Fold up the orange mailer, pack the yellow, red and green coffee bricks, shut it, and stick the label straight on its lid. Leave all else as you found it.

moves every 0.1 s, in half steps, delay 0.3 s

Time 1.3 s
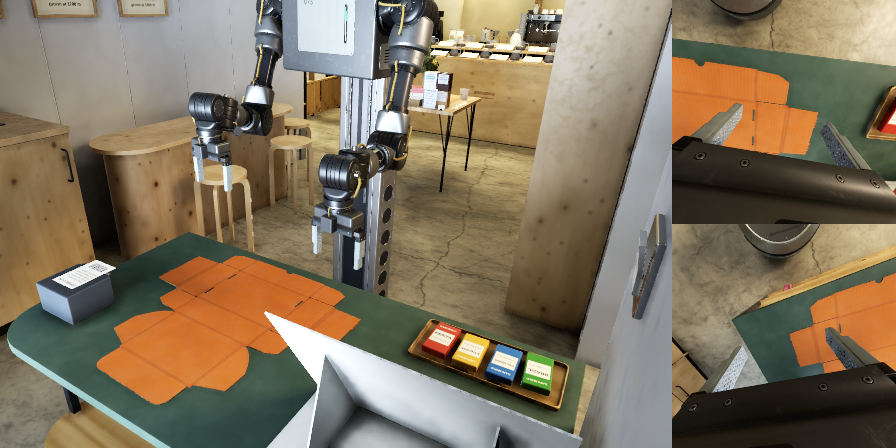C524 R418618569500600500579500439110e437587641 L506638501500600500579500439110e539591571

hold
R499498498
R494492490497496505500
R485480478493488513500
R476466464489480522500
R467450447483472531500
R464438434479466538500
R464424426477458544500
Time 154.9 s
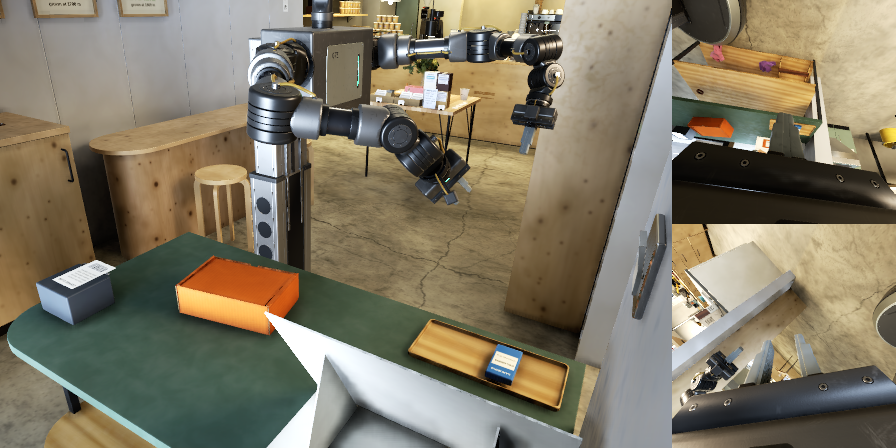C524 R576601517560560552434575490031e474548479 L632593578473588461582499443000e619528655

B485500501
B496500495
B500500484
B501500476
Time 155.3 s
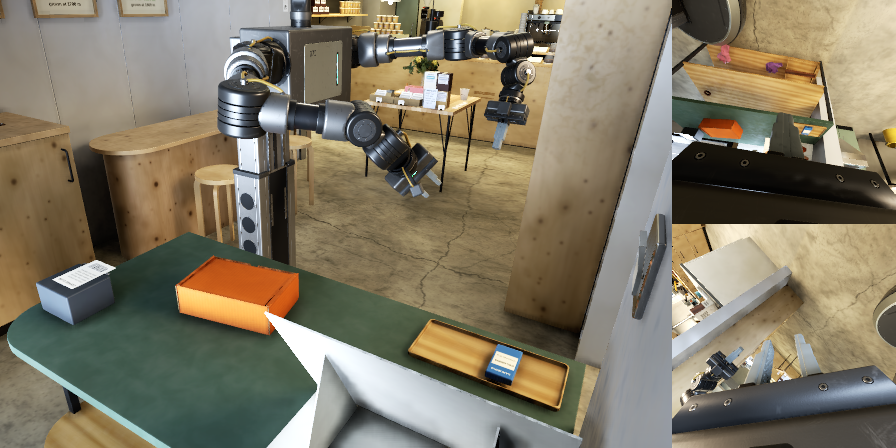C524 R562600525561560552435575490031e459548488 L618592587474588461582499443000e604528665

B500500480
hold
B500500498
B501500498
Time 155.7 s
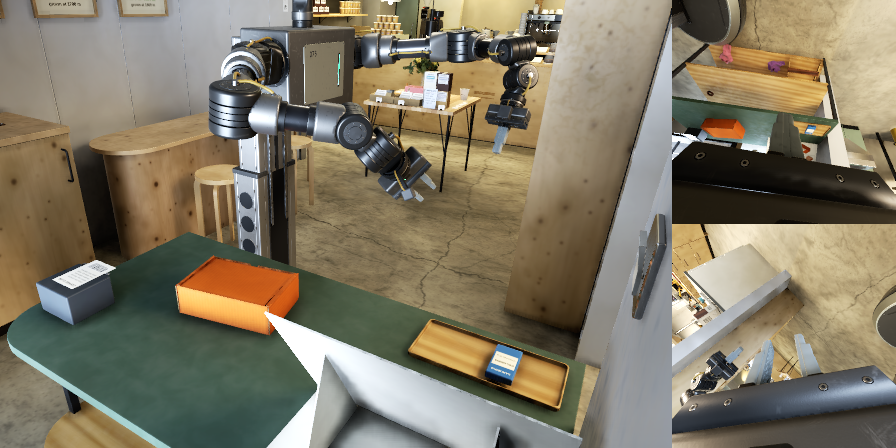C524 R558601520562560550434574493031e452548489 L616593579471588462579500439000e603528660

B501500495
B500500493
B500500492
B500500490
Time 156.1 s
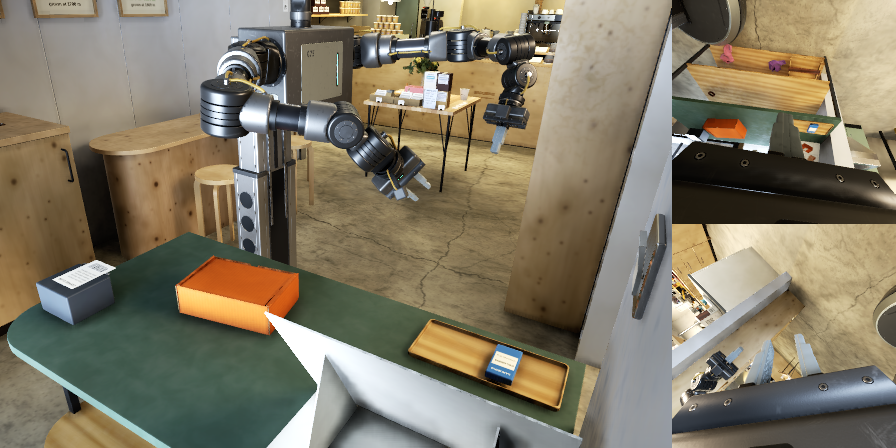C524 R556601520563560549434575493031e449548490 L615593578471588462579500438000e603528657

B500500489
B500500488
B500500487
B500500485
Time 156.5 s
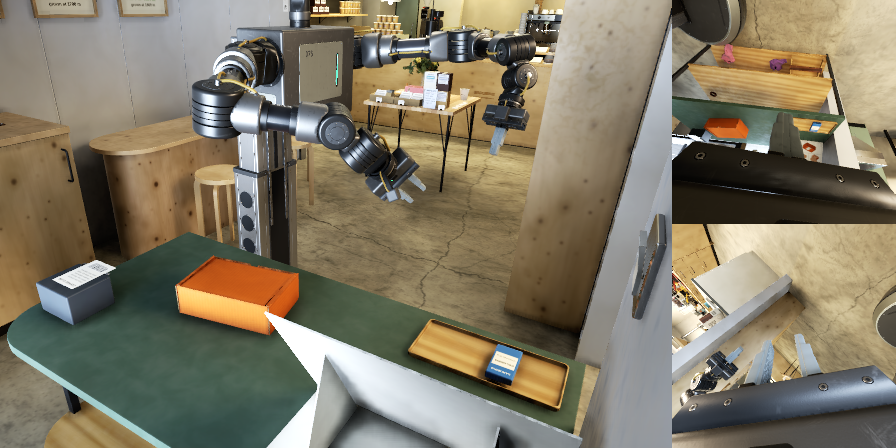C524 R552601517565560547434575495031e445548490 L612593573470588463577500436000e604528654

B500500485
B500500484
B500500483
B500500483
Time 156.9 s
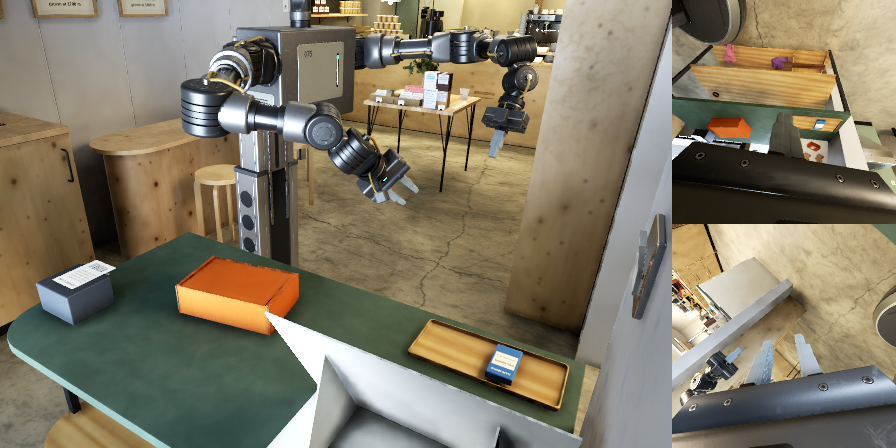C524 R547601513566560544433575498031e439548491 L610593567468588465574500433000e604528649

B500500483
B500500483
B500500482
B500500483
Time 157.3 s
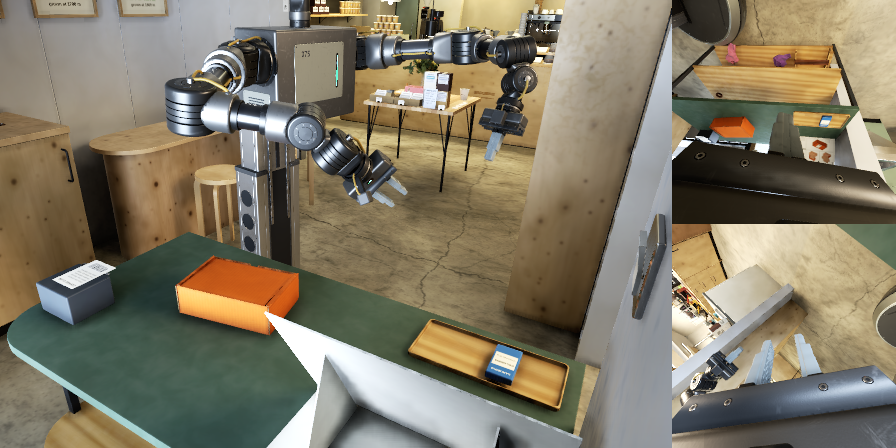C524 R540601510569560541433575502031e431548492 L605593560467588466571500429000e604528641

B500500483
B500500484
B500500485
B500500486
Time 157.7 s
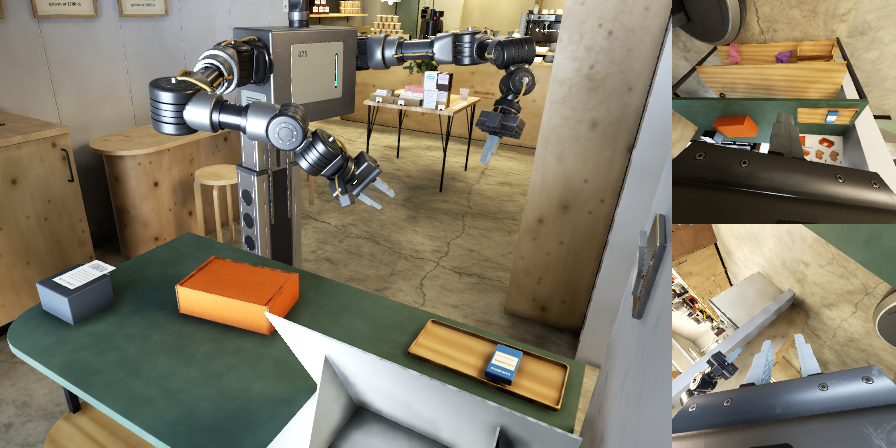C524 R532601506571560537434575505031e423548494 L600593553465588468567500426000e603528634

B500500486
B500500487
B500500489
B500500490
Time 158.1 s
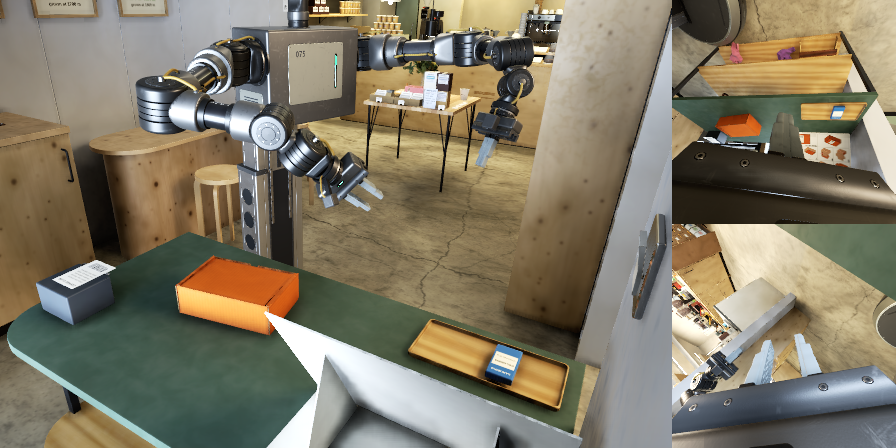C524 R526601503572560534434575508031e416548497 L596593547463588470563500423000e602528628

B500500492
B500500494
B500500495
B500500496
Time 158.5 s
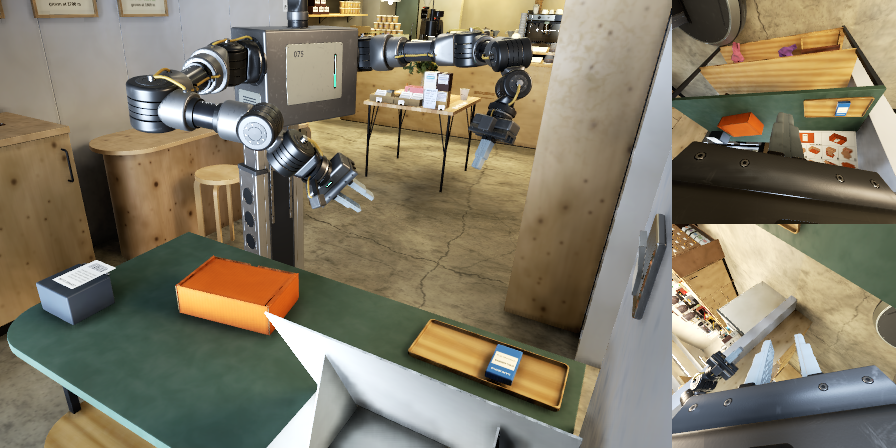C524 R521601501573560531434575510031e410548499 L592593542462588471561500421000e602528623

hold
hold
B500500500
B500500499
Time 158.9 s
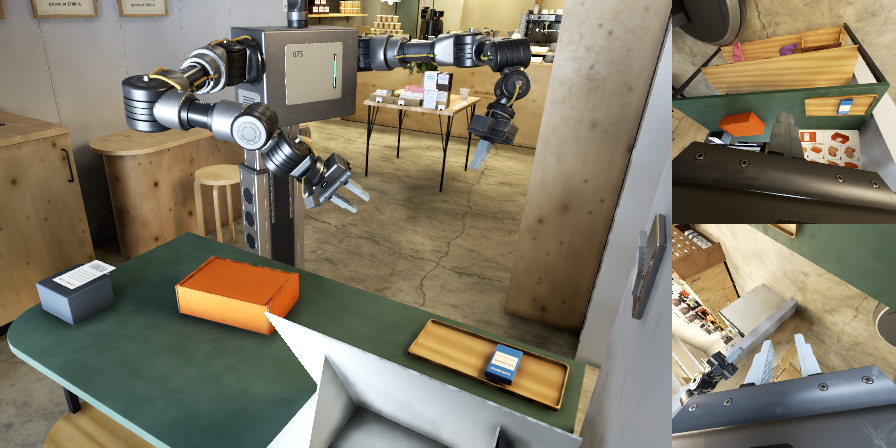C524 R519601500574560531434575511031e408548499 L591593541462588471560500420000e601528621

B500500498
B500500497
B500500497
B500500496
B500500496
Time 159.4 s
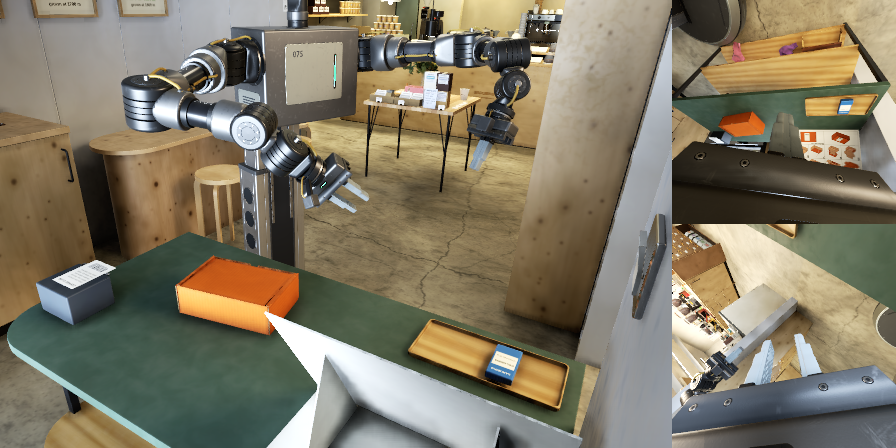C524 R518601500574560530434575511031e407548500 L591593540462588472559500420000e601528620

B500500495
B500500495
B500500494
B500500494
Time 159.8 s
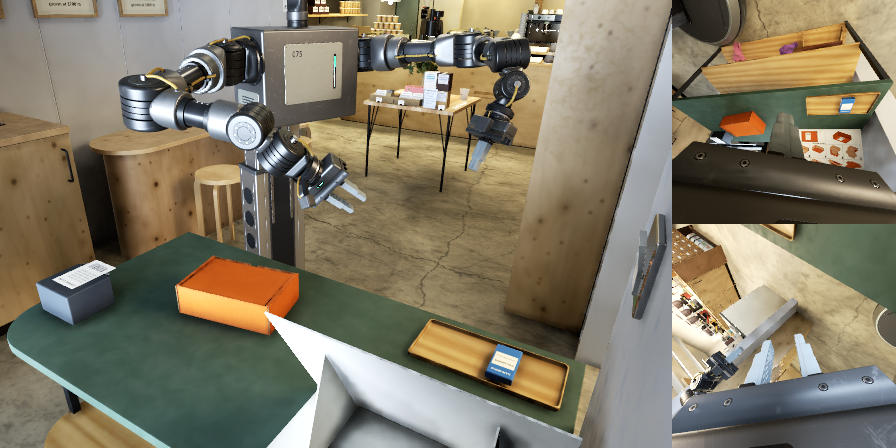C524 R517601499574560529435575512031e406548500 L590593539462588472558500419000e601528619

B500500494
B500500493
B500500493
B500500493
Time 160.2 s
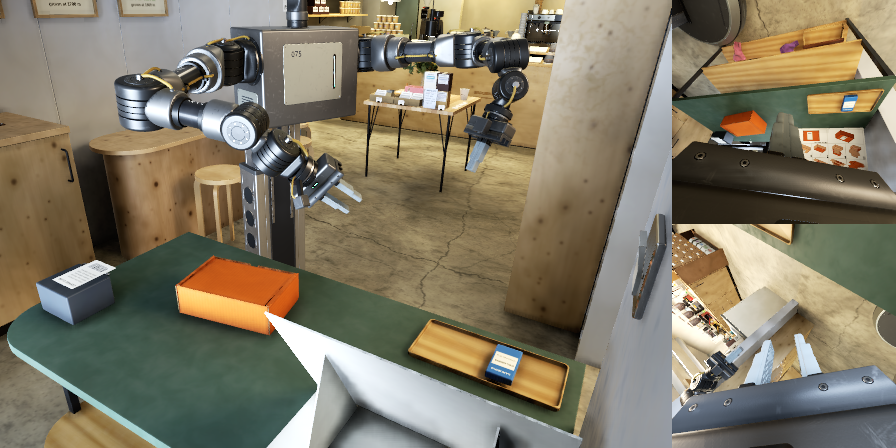C524 R514601499575560528435575513031e403548501 L588593537461588473557500418000e600528616

B500500492
B500500491
B500500492
B500500492
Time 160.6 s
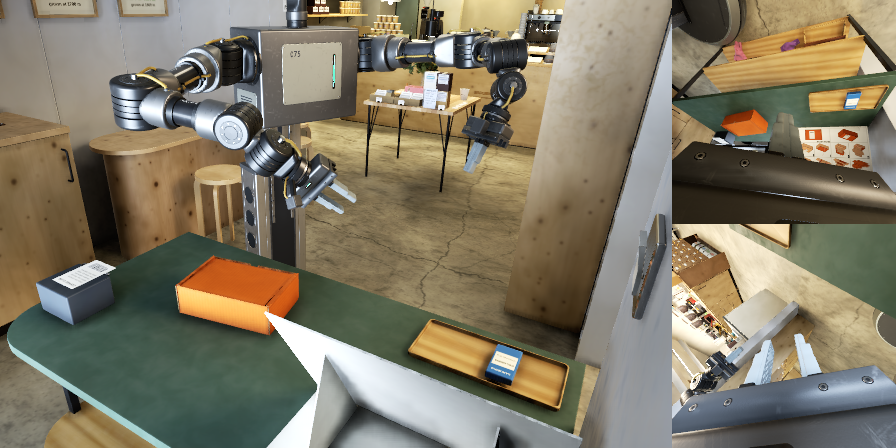C524 R511601498575560527435575515031e400548503 L585593534461588473555500417000e600528614

B500500491
B500500491
B500500491
B500500491
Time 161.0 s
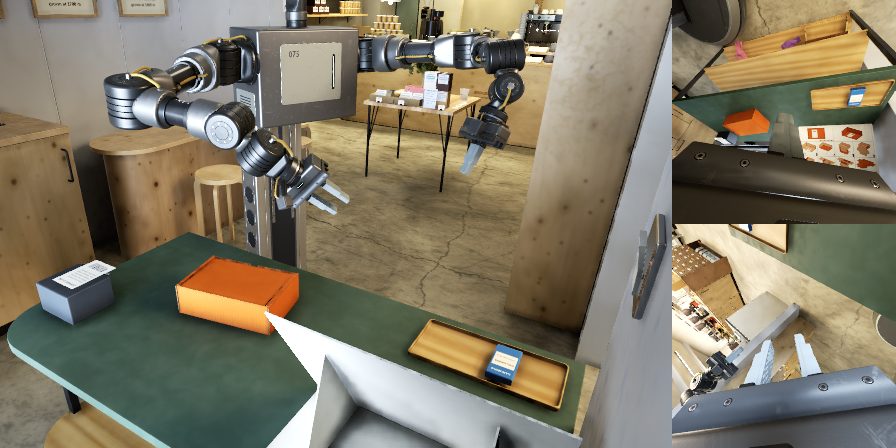C524 R507601496576560525436575516031e397548504 L582593531460588474553500415000e599528610

B500500491
B500500491
B500500491
B500500492
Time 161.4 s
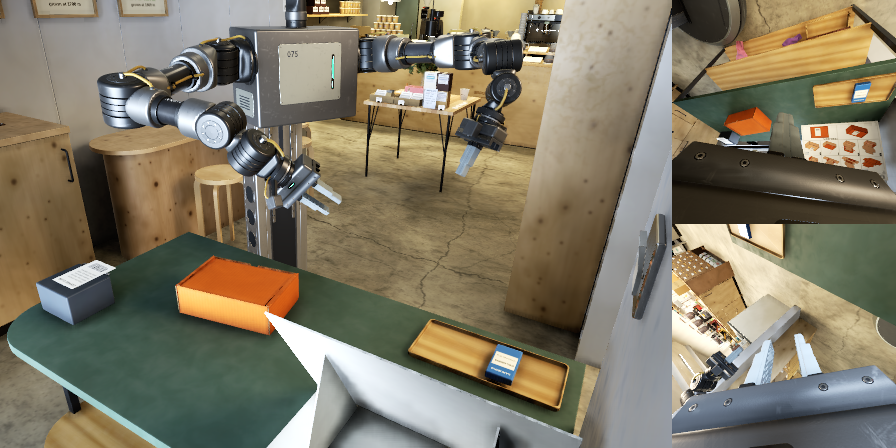C524 R503601495577560523436575518031e393548506 L579593528459588476551500414000e597528606

B500500492
B500500492
B500500492
B500500492
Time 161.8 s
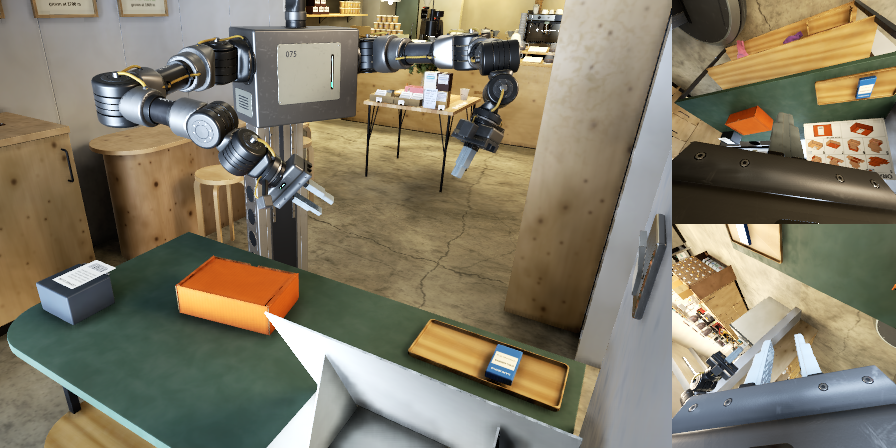C524 R499601495577560521436575520031e389548508 L576593525459588477549500413000e596528603

B500500492
B500500493
B500500494
B500500494
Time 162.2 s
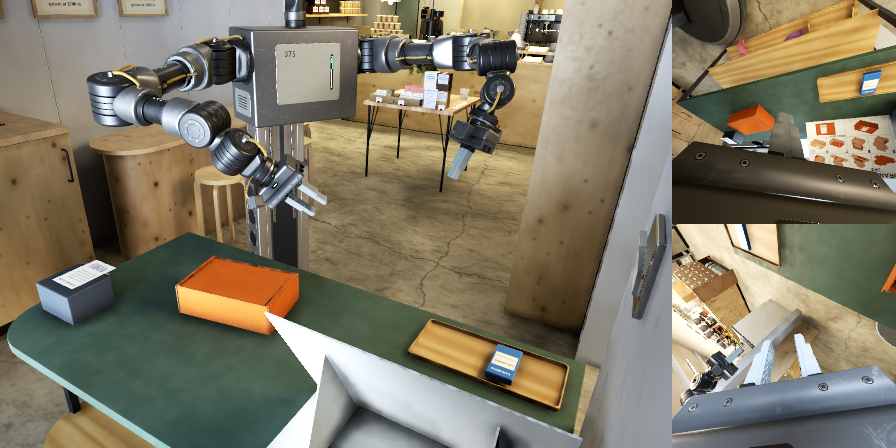C524 R495601494578560519437575521031e385548510 L573593522458588478546500411000e595528600

B500500494
B500500495
B500500496
B500500496
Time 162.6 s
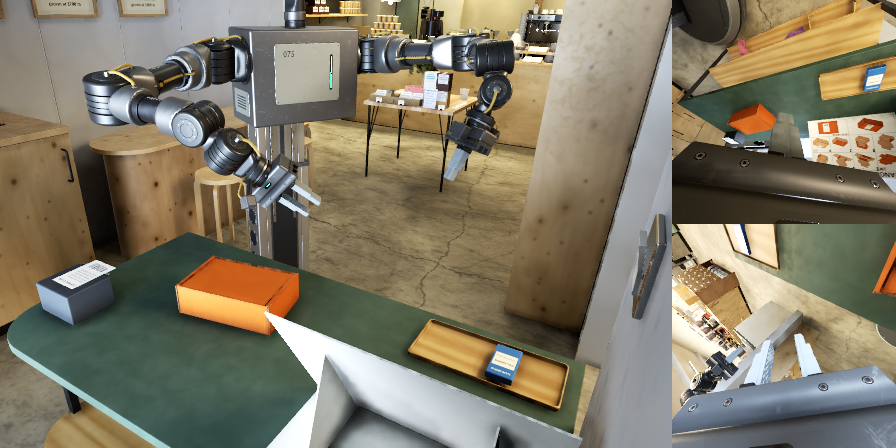C524 R492601493578560517437575523031e383548512 L570593520458588479545500410000e594528597

B500500496
B500500497
B500500498
B500500498
